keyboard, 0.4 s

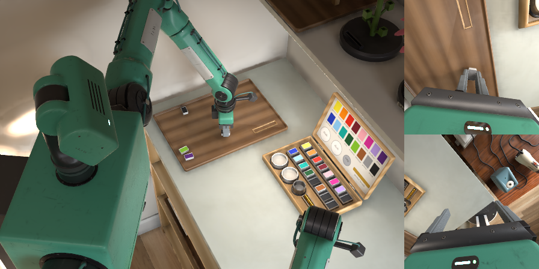R 217 1272 621, 0 100 0, -12 0 -99, 110. L 26 1459 1228, 0 100 0, 2 0 -100, 18. Camera 1509, -3 77 64, 100 4 0

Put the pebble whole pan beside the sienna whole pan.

L> d71 r7 s59 q6 x18
